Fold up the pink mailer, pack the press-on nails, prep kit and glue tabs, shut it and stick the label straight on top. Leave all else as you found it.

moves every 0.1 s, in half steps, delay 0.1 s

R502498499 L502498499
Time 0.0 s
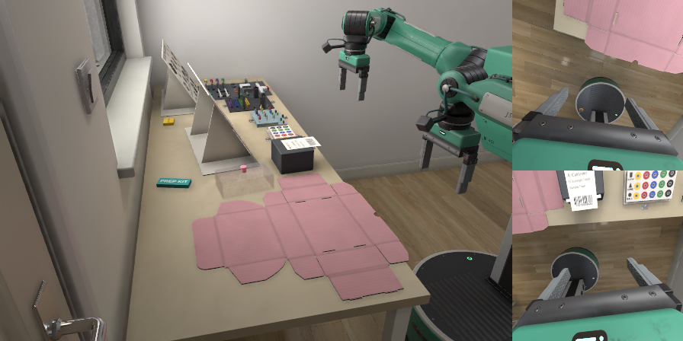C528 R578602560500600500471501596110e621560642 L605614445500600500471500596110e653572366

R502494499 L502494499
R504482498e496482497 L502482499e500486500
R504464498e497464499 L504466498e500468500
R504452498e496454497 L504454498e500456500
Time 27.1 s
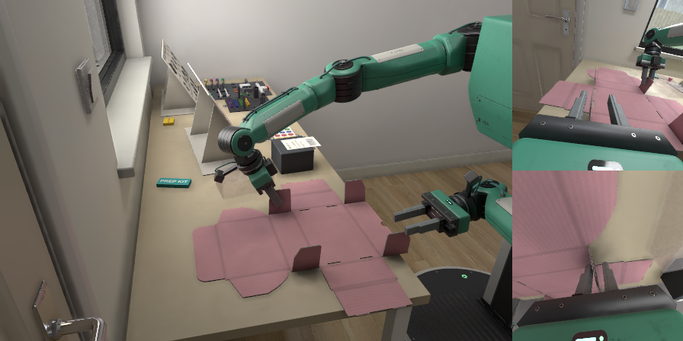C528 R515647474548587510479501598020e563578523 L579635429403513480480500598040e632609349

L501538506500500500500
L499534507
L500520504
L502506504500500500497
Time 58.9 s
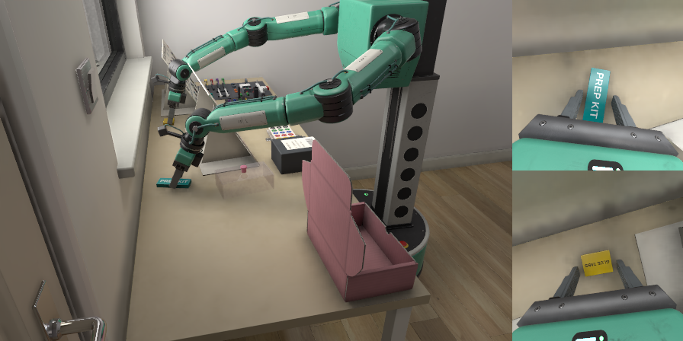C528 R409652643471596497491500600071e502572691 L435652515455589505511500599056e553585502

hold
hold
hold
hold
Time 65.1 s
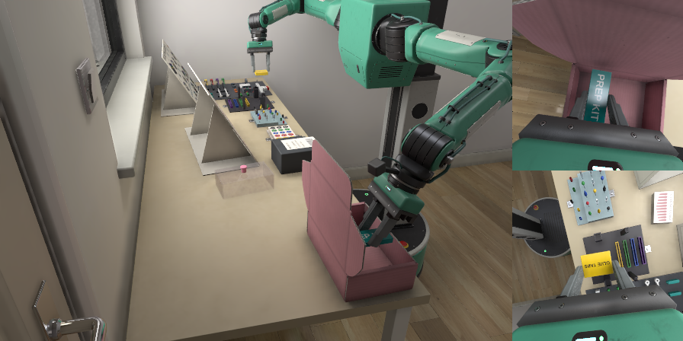C528 R507617699504596471401500486055e560554789 L556631412455589491479499598038e648560478

hold
L502498504
hold
hold
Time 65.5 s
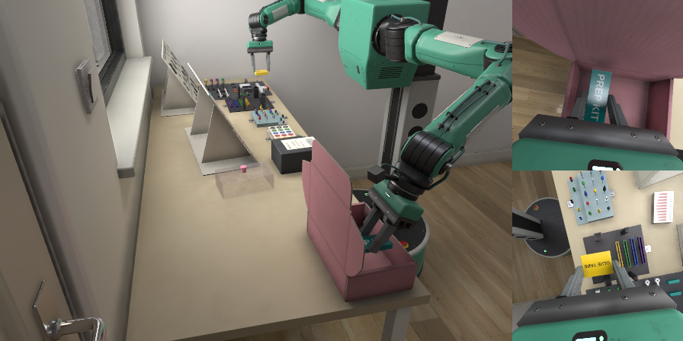C528 R507617699504596471401500486055e560554789 L556633412456589491479500598038e647560478

hold
R501500502 L499498503
hold
hold
hold
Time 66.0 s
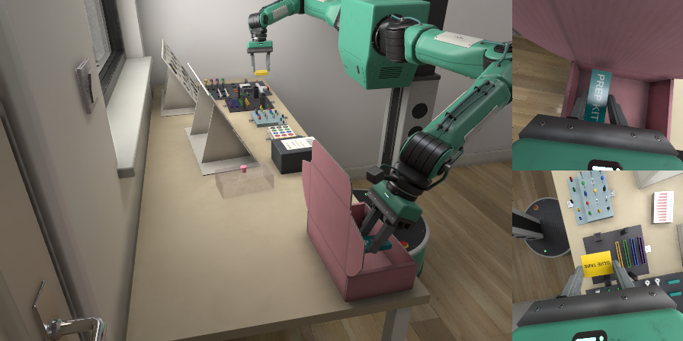C528 R507617699504596471401500486055e560554789 L556633412456589491479500598038e647560478

L505542493
L506586486
L503586487
L503562492
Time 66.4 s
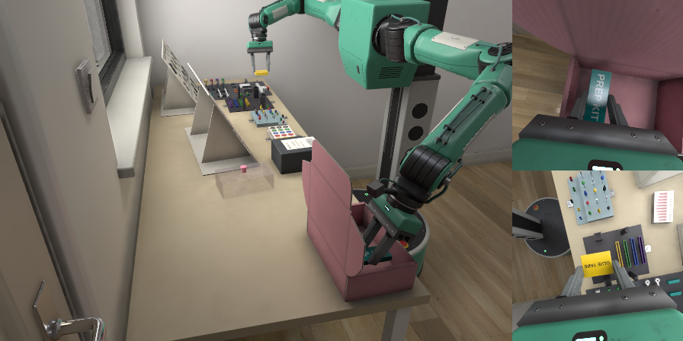C528 R507617699504596471401500486055e560554789 L556643411456589491479500598038e643561477

L505530497
L503508501
hold
hold
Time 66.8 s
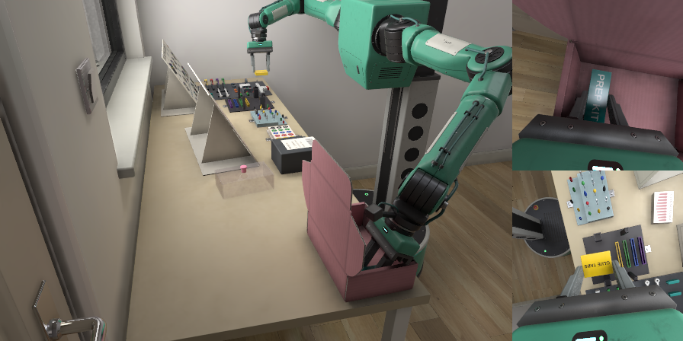C528 R507617699504596471401500486055e560554789 L556652409455589491479500598038e638562476

hold
L501498502500500500509
hold
hold
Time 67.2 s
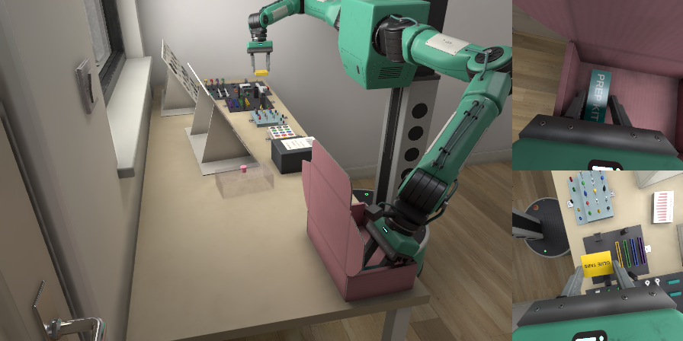C528 R507617699504596471401500486055e560554789 L556652409456589491479500598047e638562476

hold
L501470502
L501424502
L504394503
L502386504
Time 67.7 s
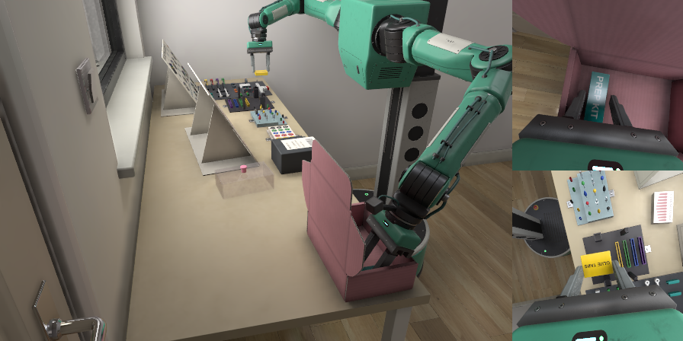C528 R507617698504596472401500486055e560554789 L556645409456589491479500598047e642561477

L497388508
L494394519e526498507
L488412544e530498510
L479440575e532496511
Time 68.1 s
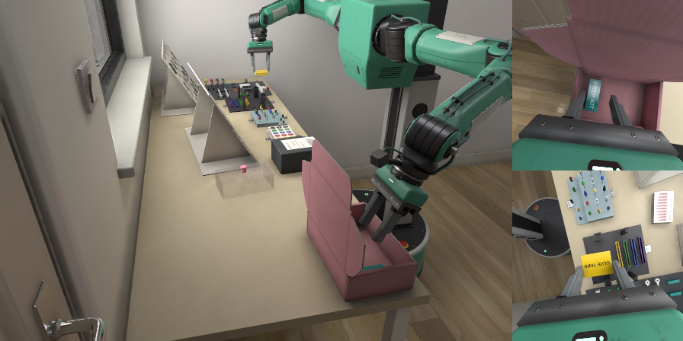C528 R507617699504596471401500486055e560554789 L556621411456589491479500598047e649559479

L474466596
L470484606
L471498608
L469500609
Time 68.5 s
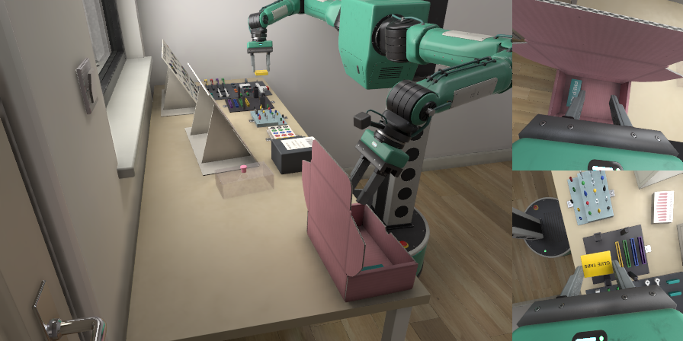C528 R507617699504596471401500486055e560554789 L550612430456589490479500598047e656558481

L469498607
L469498609e497502499
L471500608500500500500e496506497
L471500608
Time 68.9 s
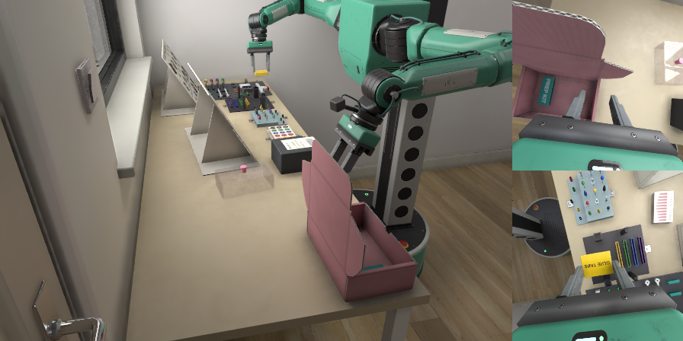C528 R507617699504596471401500486055e560554789 L543613454456589490479500598047e658556482

L471498608
R501500502 L469498609
L470498606
L470498606
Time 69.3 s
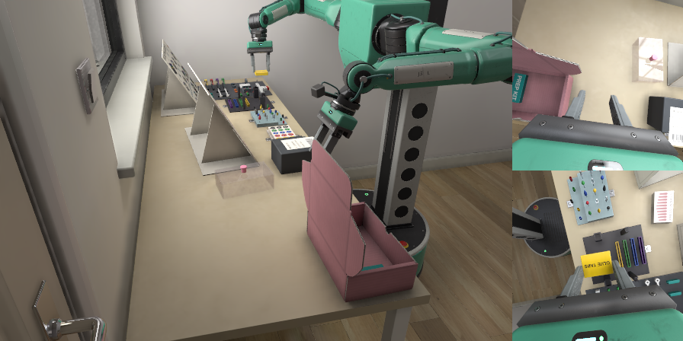C528 R507617699504596471401500486055e560553789 L537613474456589490479501598047e654556481

L470498606
L466498606
L462500604
L460500603
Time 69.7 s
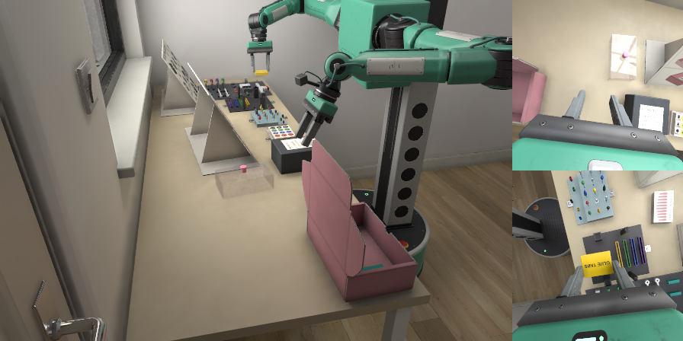C528 R507617699504596471401500486055e560554789 L529613501456589490479501598047e642558477

L457498602
L456498600502496499500
L455498598504490498500e371524502
L455500598505482497500e361520513
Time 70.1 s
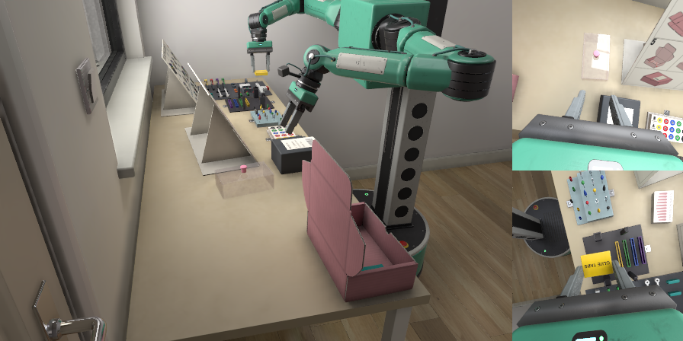C528 R507617699504596471401500486055e560554789 L519613523456589490477500597047e619564474

L454498597507476496500
L455500598508474494500
L455498598506476495504
L455498598506476495500
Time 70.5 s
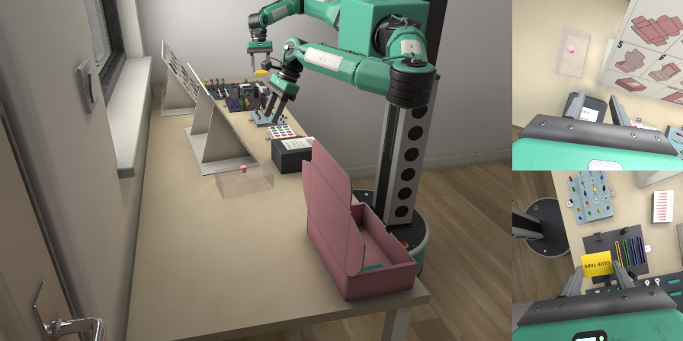C528 R507617699504596471401500486055e560554789 L509613545462591487461497592047e588569479

L457500597507474496505e376508566
L457500597507474496500
L456498600508476494500
L456500600508476494500
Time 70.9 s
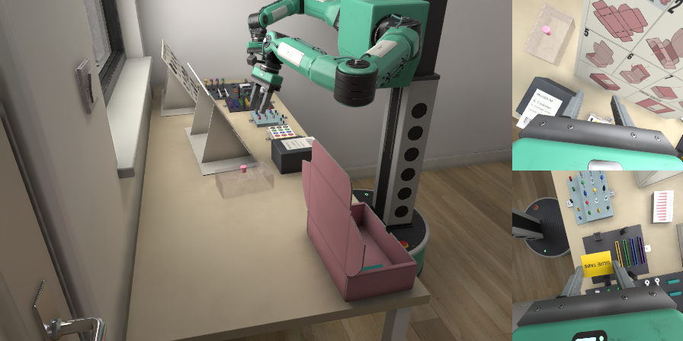C528 R507617699504596471401500486055e560554789 L499613566468593485444494583053e560571493

L455500598507476496504
L457500597507476496500e419504594
L457498597507474496500e428502594
L455498598507474496500e436504597
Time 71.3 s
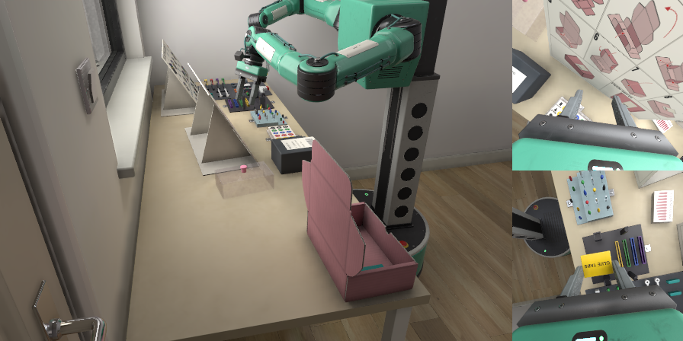C528 R507617699504596471401500486055e560554789 L488613589475596485429493570057e540573513

L455500598509476496504e442500603
L457500597509476496500e449478599
L457498597507476496500e457474597
L456496596507476496500e461486606
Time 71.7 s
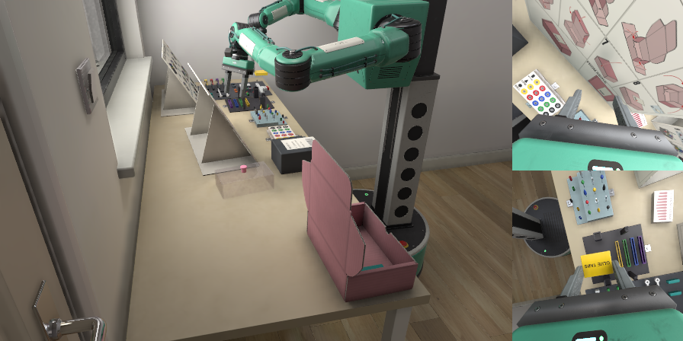C528 R507617699504596471401500486055e560554789 L478614611483597486417493555061e527572535

L455498598509476496504
L455498598509476496500
L455498598507476496500
L454500597507476496500
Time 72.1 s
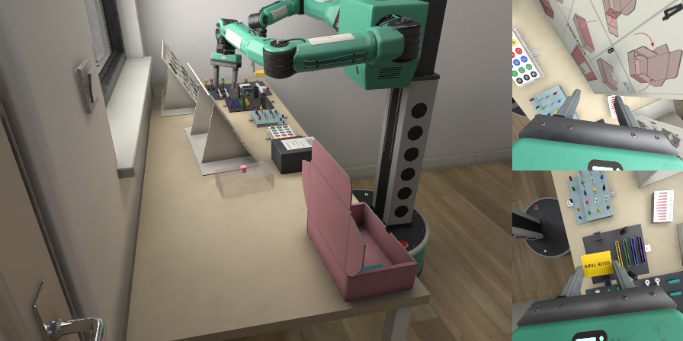C528 R507617699504596471401500486055e560554789 L468614633490599488407495537065e520570559

L457510593507474496504e502496624
L461530587507474496500e510500627
L470558566508476498500e515520602
L483586538508476498500e516542568
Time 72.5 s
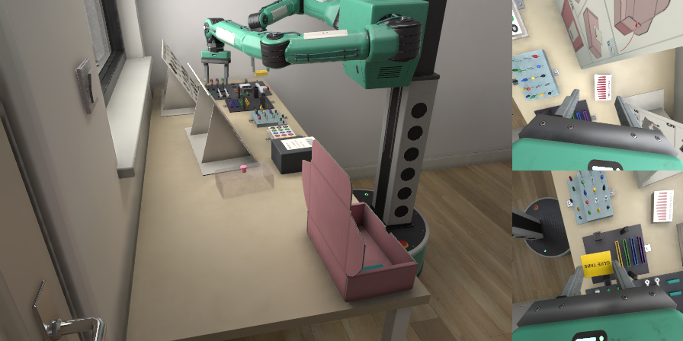C528 R507617699504596471401500486055e560554789 L458617655496600491402498518069e520569587

L493588513507478496506e514542538
L499568498505484497500
L503540496504490500500
L502514499
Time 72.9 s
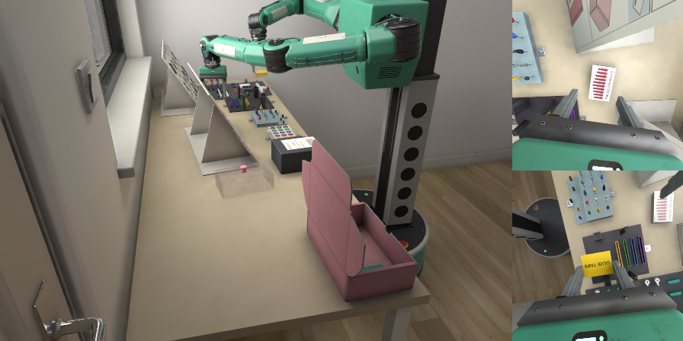C528 R506617699504596471401500486055e560554789 L456634660500600495400501502075e522577596

hold
L503498496
hold
hold
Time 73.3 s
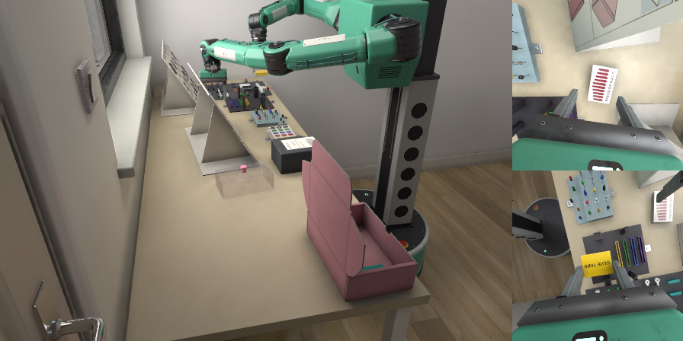C528 R507617699504596471401500486055e560554789 L456636660500600496400500500075e522579596

hold
hold
L504498496
L505498493
hold
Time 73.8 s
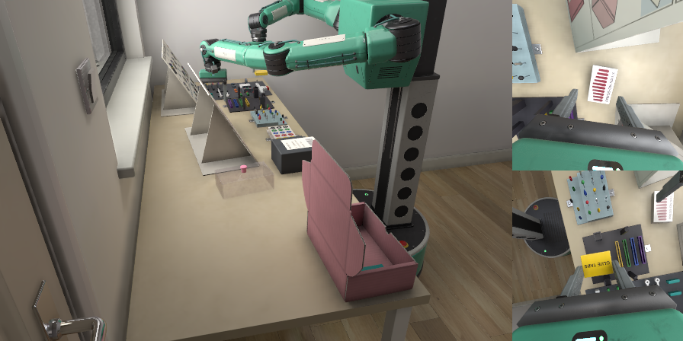C528 R507617699504596471401500486055e560554789 L456637660500600496400500500075e522579595

hold
hold
L497534504
L491570504
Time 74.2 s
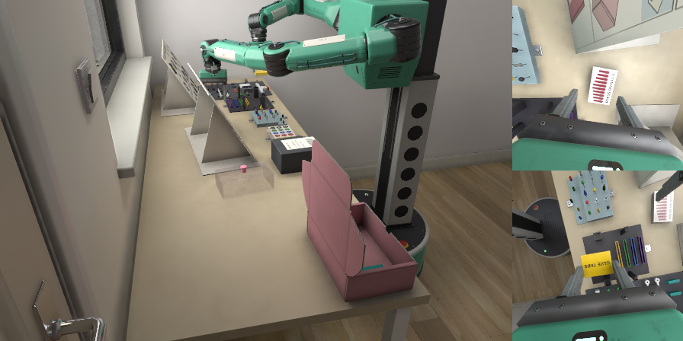C528 R507617699504596471401500486055e560554789 L456637659500600496400500500075e522579595

L495576503
L499560498
L503536496
L503514496
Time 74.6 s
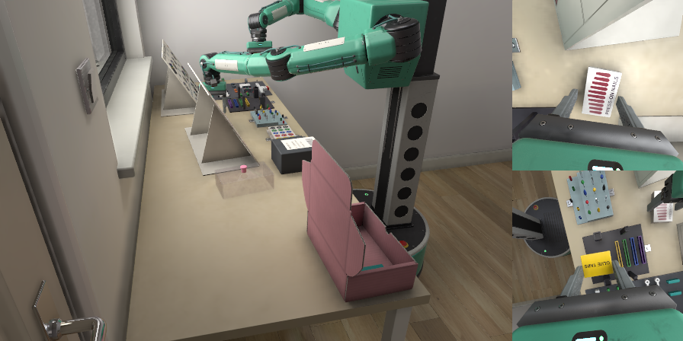C528 R506617699504596471401500486055e560554789 L454652660500600496400500500075e525585602

L504502498
hold
hold
hold
L504498498500500500497
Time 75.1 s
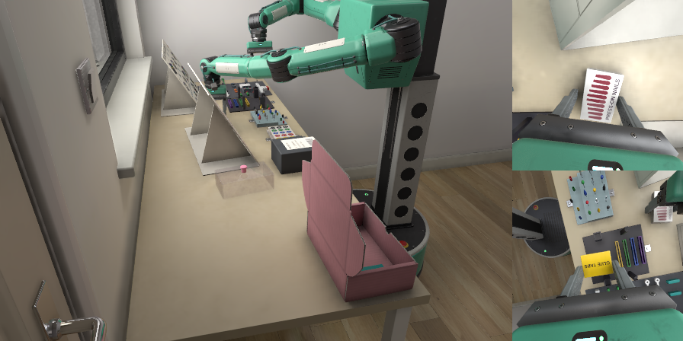C528 R507617699504596471401500486055e560554789 L454654660500600496400500500075e526586603

hold
L504496498500500500497
hold
L504496496500500500497
